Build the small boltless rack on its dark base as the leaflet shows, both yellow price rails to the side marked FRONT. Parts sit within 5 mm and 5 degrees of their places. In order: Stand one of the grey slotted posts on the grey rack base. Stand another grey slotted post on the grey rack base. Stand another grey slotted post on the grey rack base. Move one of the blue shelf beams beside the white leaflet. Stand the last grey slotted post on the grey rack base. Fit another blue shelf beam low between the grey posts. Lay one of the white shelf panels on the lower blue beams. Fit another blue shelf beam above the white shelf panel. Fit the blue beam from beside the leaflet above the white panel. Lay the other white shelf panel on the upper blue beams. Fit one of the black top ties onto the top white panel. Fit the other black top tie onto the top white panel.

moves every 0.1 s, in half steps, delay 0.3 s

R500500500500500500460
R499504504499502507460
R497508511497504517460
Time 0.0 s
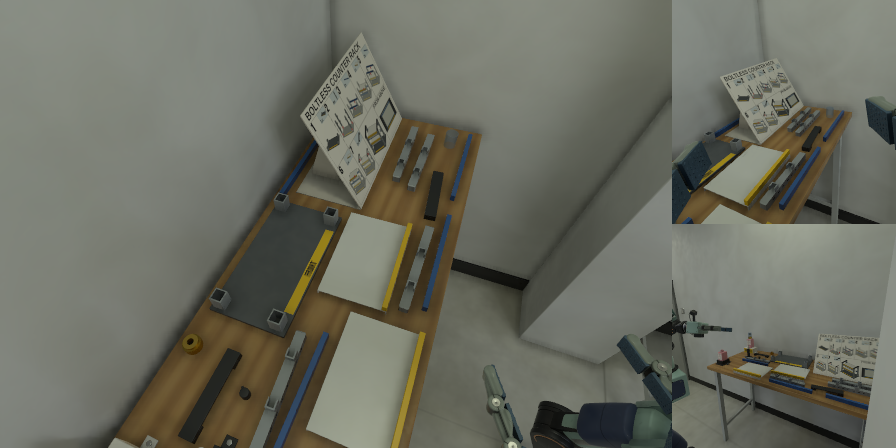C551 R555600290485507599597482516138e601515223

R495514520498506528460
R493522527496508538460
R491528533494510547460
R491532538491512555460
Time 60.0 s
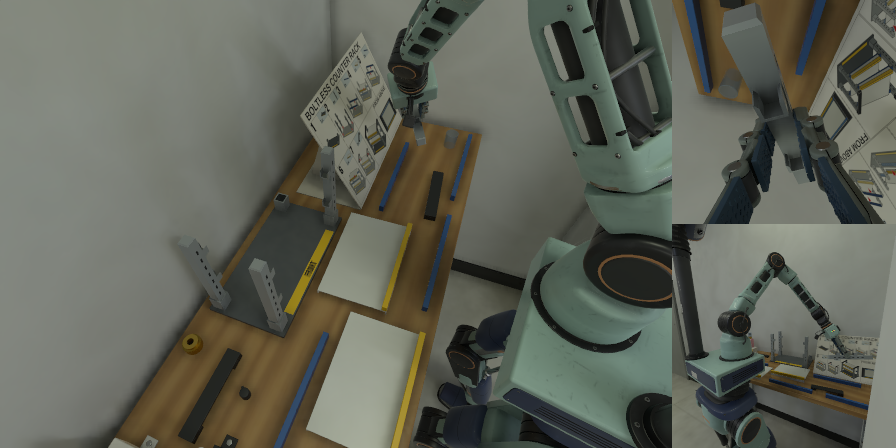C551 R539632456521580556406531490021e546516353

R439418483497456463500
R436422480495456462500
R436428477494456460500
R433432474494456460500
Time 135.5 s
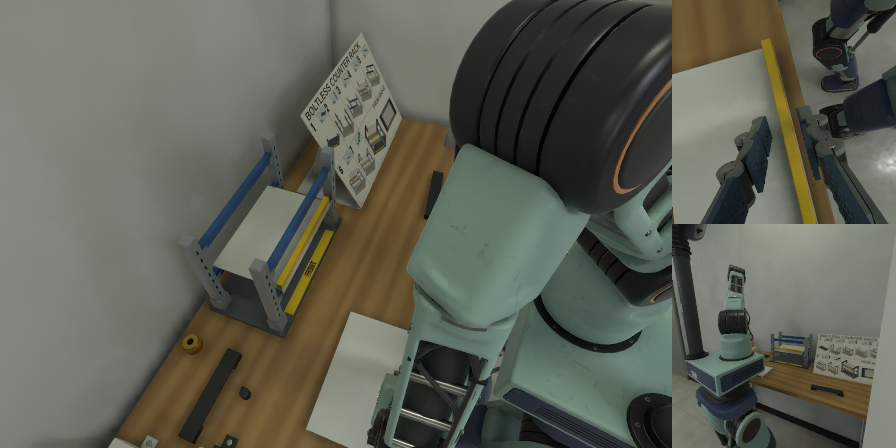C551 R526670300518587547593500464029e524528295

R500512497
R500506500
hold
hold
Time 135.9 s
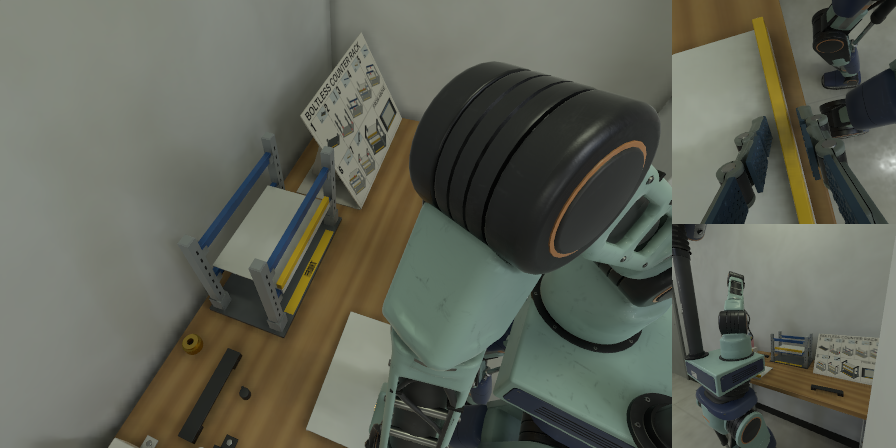C551 R525676300517587546593500465029e522532293

R500500500500500500472
hold
hold
hold
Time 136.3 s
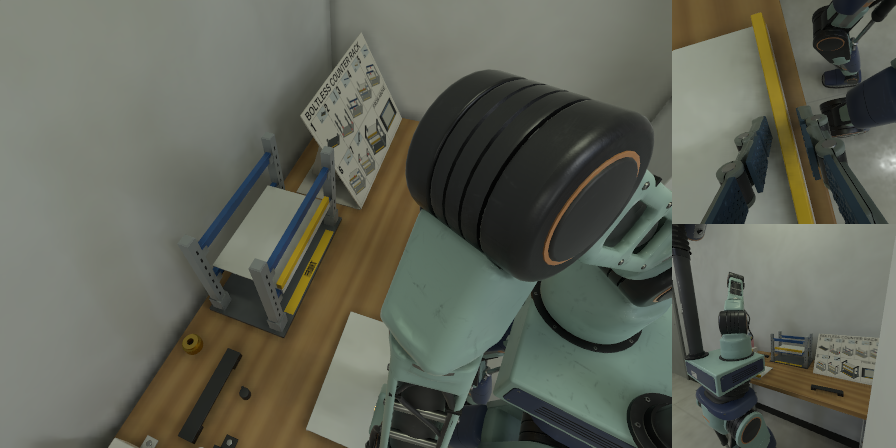C551 R525677300517587546594500465028e521532293

hold
hold
hold
hold
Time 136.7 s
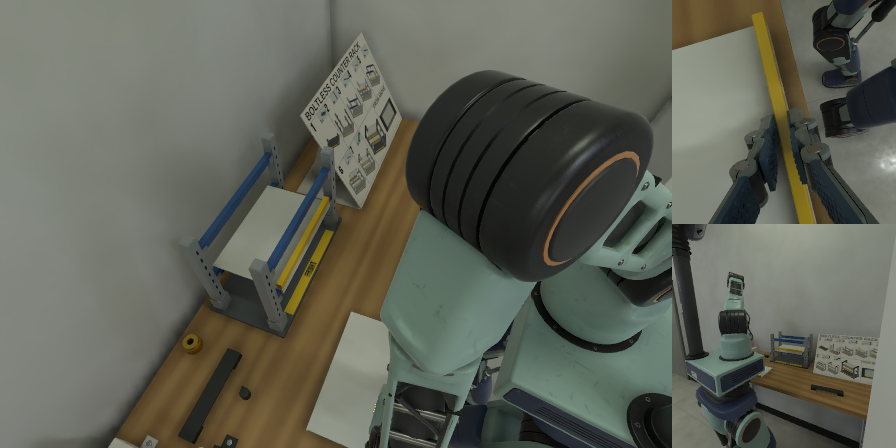C551 R525677300517587546594500465012e521532293

R500476500
R500450500
R499424501
R494412503
R486402509500500500500
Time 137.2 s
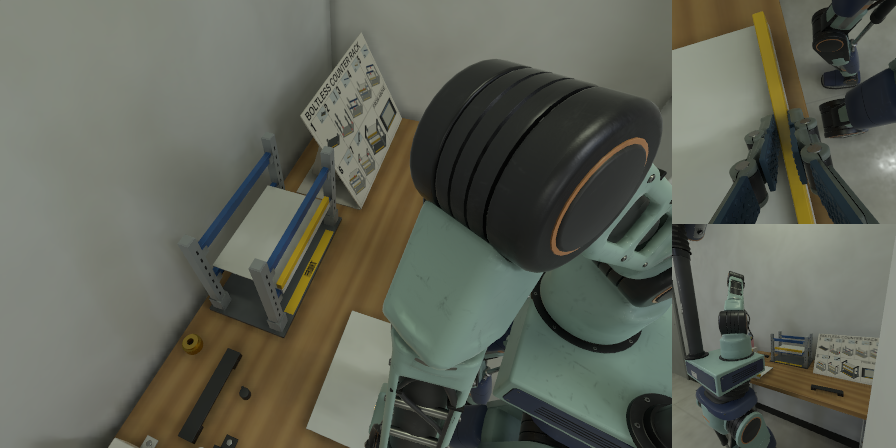C551 R525672300517587546594500465012e524528295

R479398516
R472400523
R466402526
R464404532
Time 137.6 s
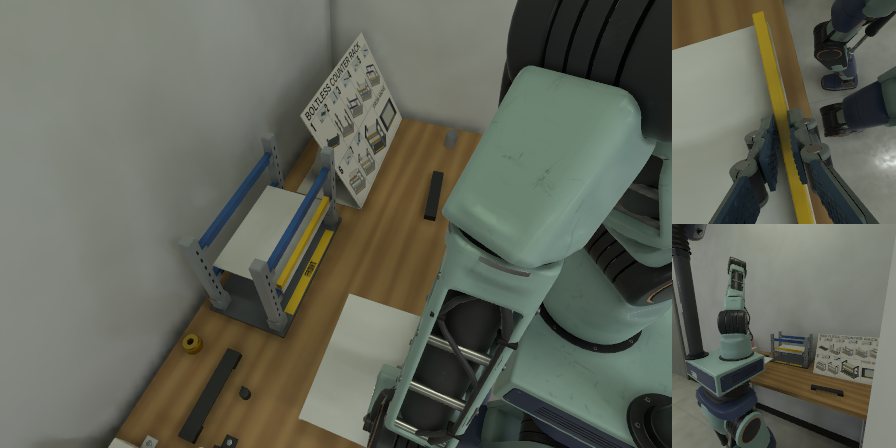C551 R523651302517588545594500465012e538514305

R462408539
R460410544
R457414547
R454418553
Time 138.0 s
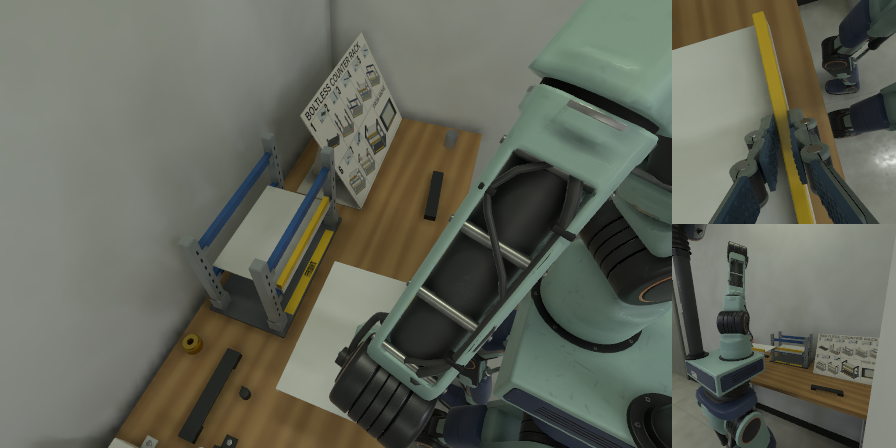C551 R515630309518587545594499465012e553505313

R451424559
R449430567
R449440573
R445450580
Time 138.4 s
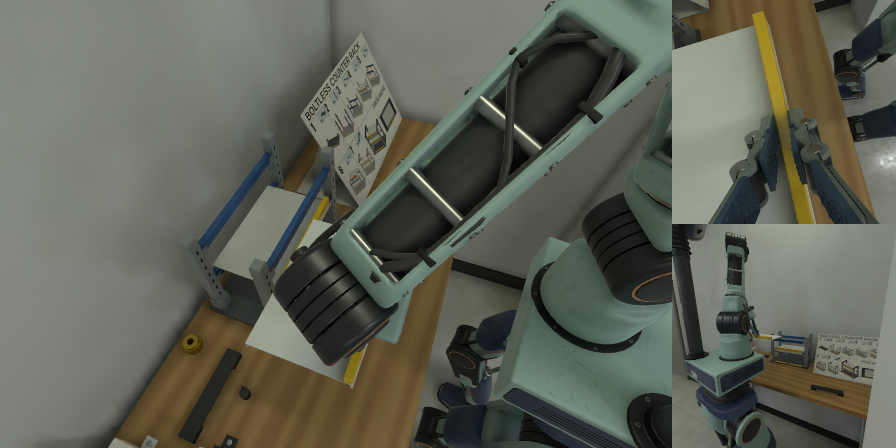C551 R505612320518587545594499465012e561502317

R445460586
R446474590503500503500
R448488591
R446506593503500503500
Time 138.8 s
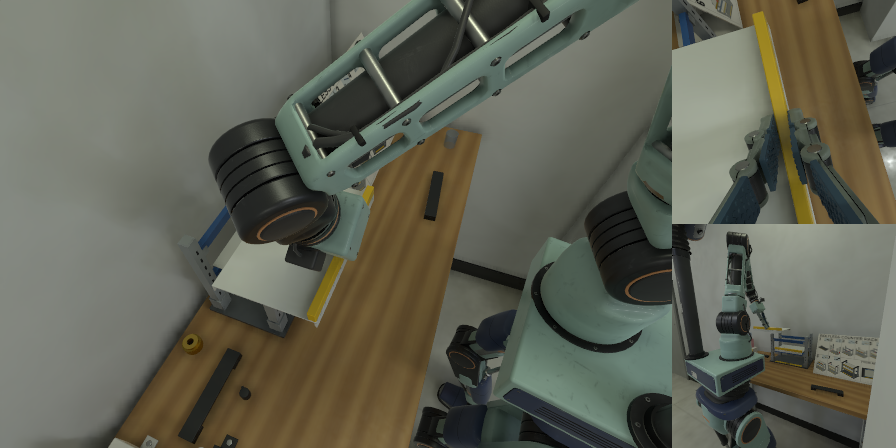C551 R494601338518587545593499464012e560502320

R450522588
R457540581503500503500
R466554570
R472562549
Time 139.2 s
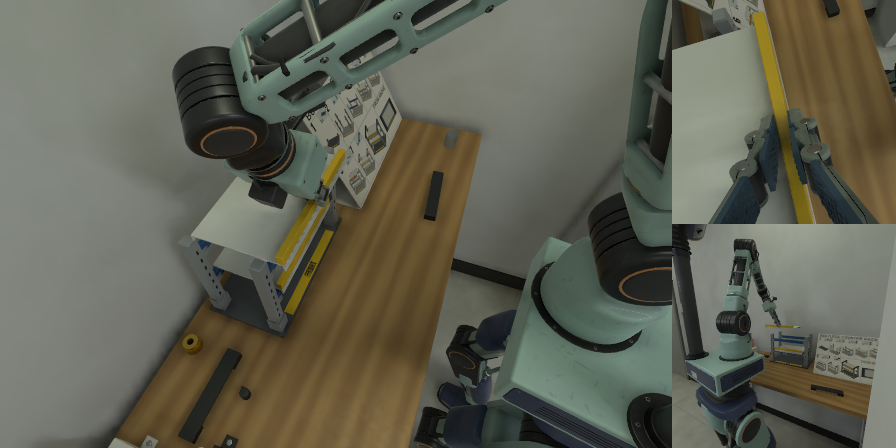C551 R483602358518587546593499464012e551506326

R482560530
R489546511
R496534501
R497518497
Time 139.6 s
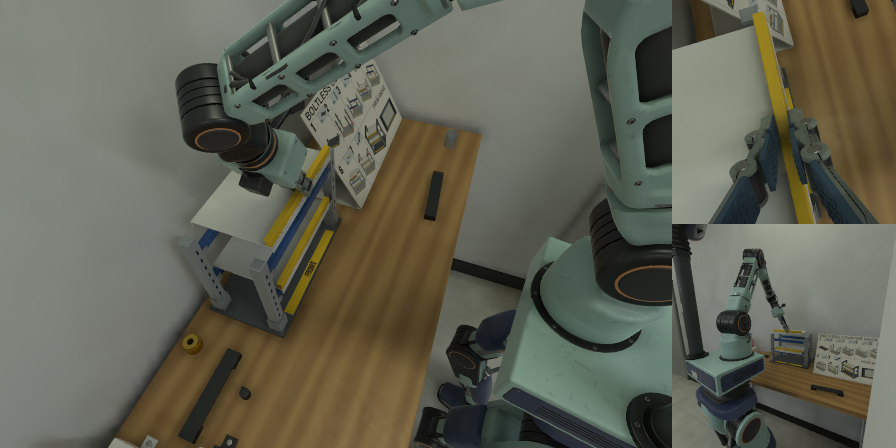C551 R476615370518587547593500464012e541511331

R500508497
hold
hold
hold
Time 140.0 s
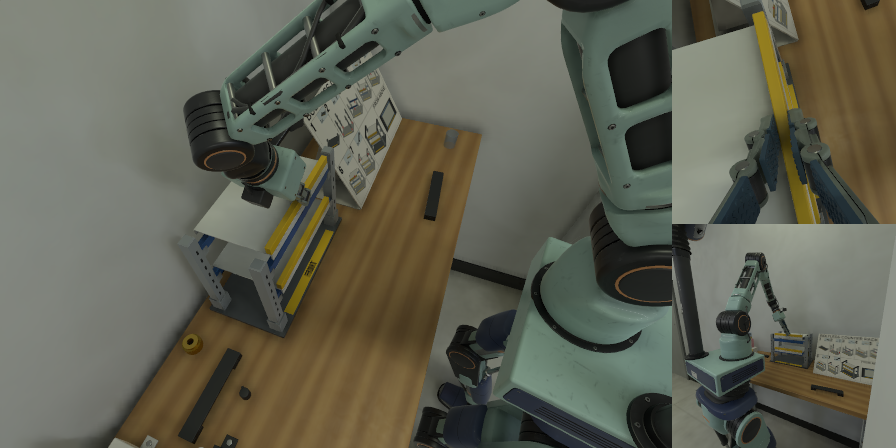C551 R476619370517587547593501464012e539513332

R500502500
R500506500500500503500
R501510499501498504500
R501508499
R501508499
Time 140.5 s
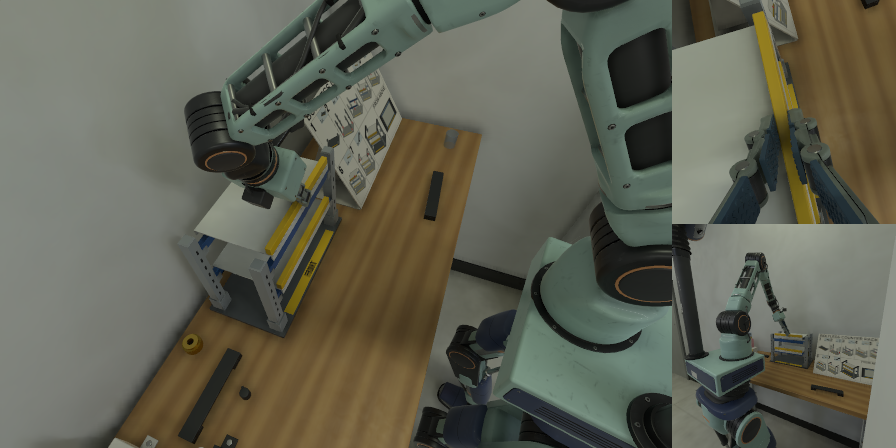C551 R476620370517587547593501464012e539513332

R500508500
R499508501
R500508500500500503500
R500508500
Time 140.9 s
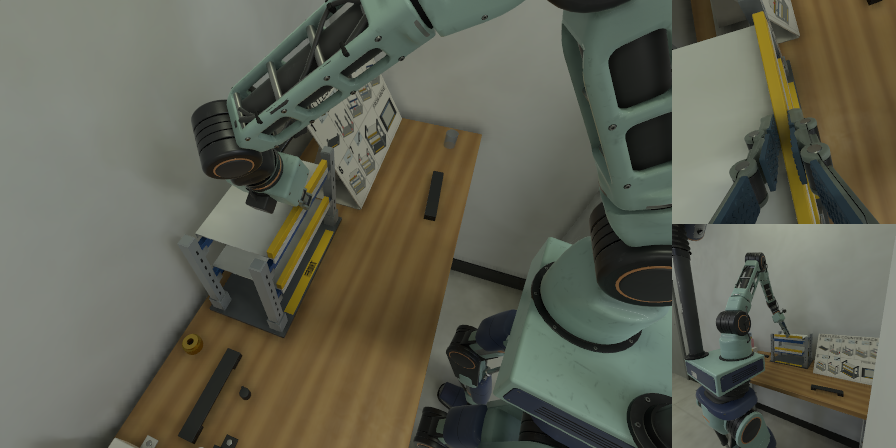C551 R476622370516587547594502465012e539513332

R500506500
R500506500
R500506500
R500506500
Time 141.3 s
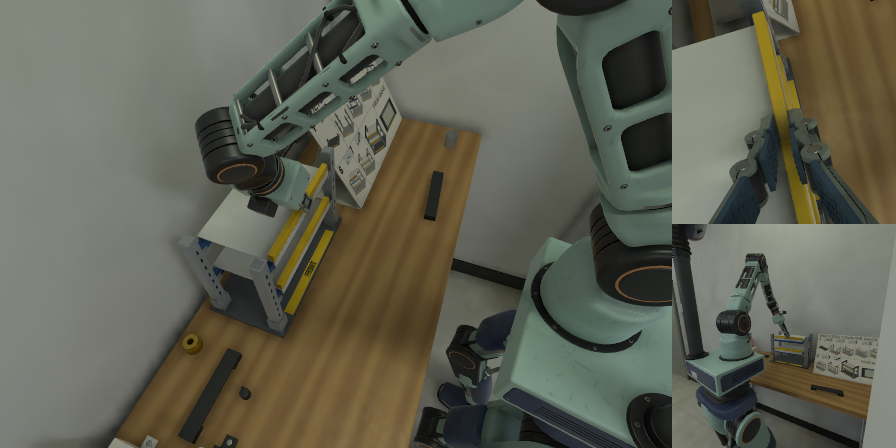C551 R476624370515587547594503465012e538514332

hold
hold
R500498500
hold
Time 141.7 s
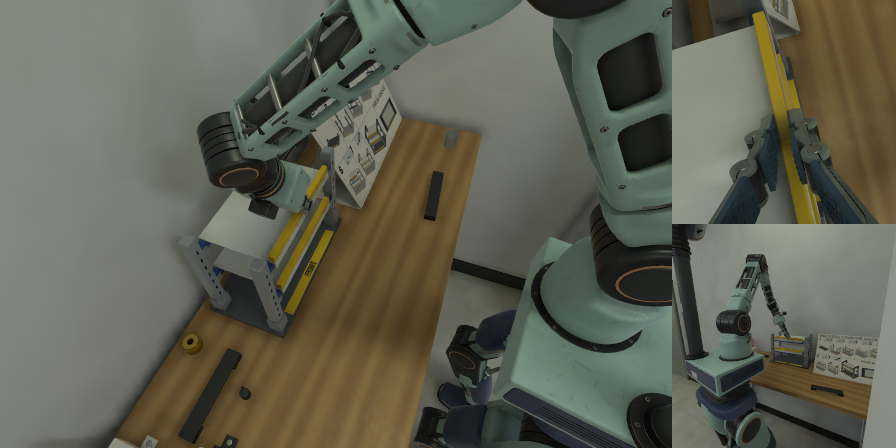C551 R476626370515587547594503465012e537514332

hold
hold
R500500500500500500516
hold
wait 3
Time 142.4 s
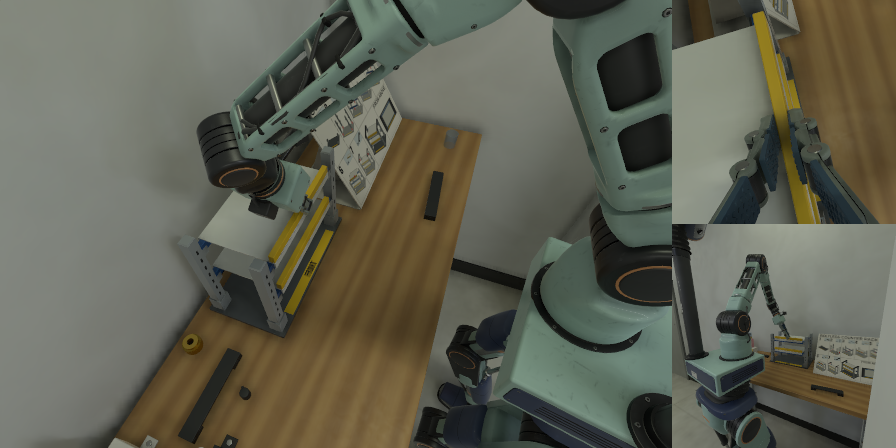C551 R476626370515587547594502465019e537514332

hold
R500480500
R501460499
R504454501
R510462507500500500520
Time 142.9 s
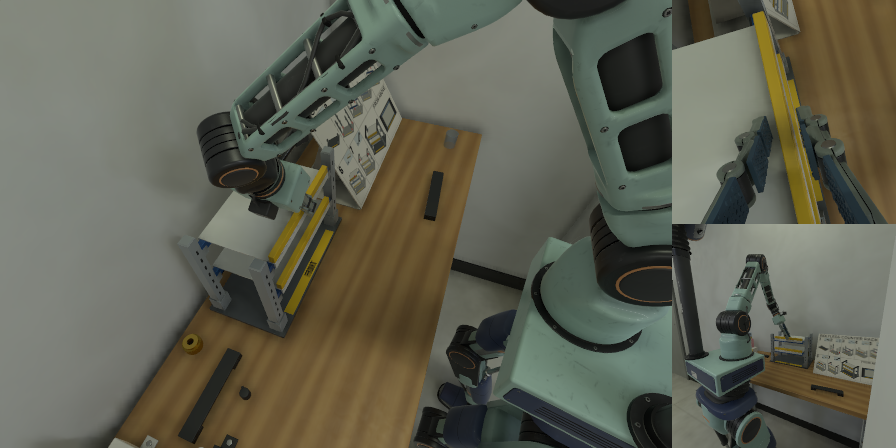C551 R476625370515587547594502465028e538514332

R521474515497500500500
R536484523
R550494535493500502500
R561506543489500503500
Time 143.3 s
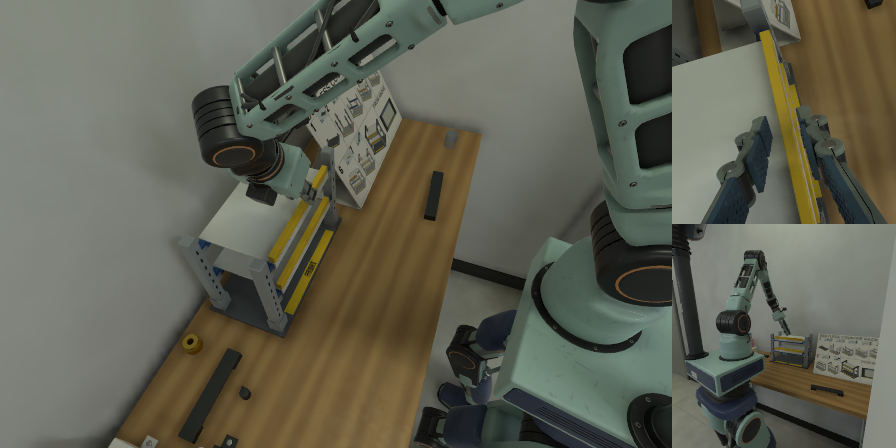C551 R478616371515587547594503465033e544510331

R573516551485498504500
R577526555482498505500
R576532554482498505500
R574536553479498505500
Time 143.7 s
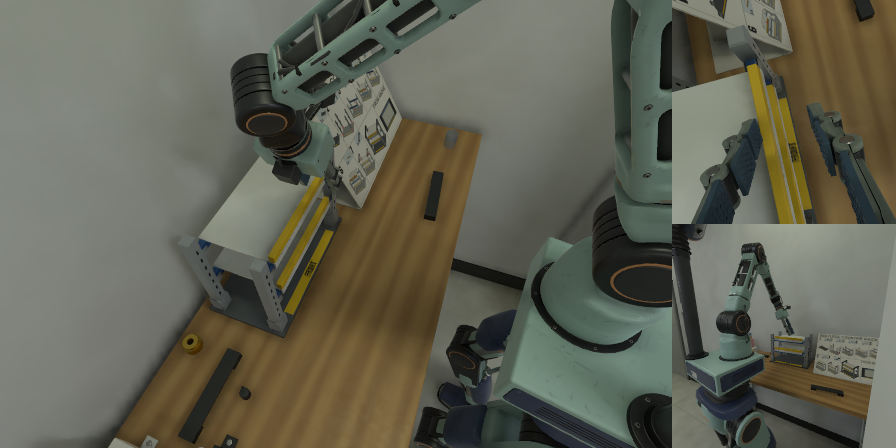C551 R489616379513590541594502465048e554505334

R574540553477498506500
R573542551479498507500
R574548553477498506500
R570548551477498506500
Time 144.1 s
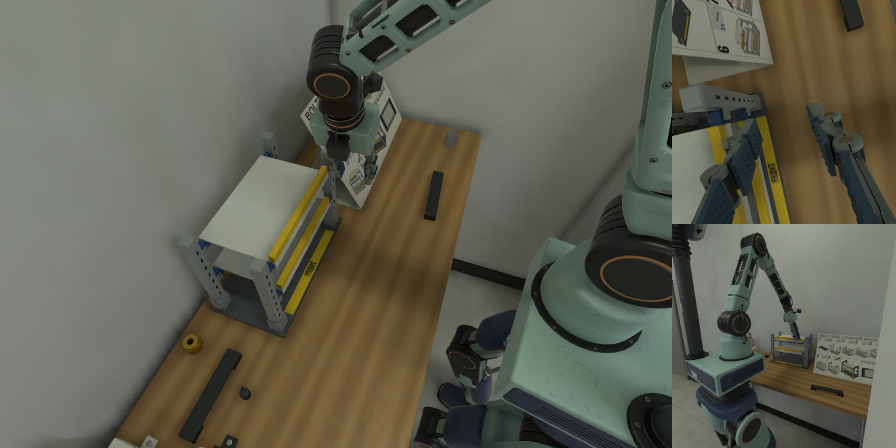C551 R506623391509596527594500467048e562504339

R572552553477496506500
R569550550479496507500
R572552550480498506500
R570552551482498507500
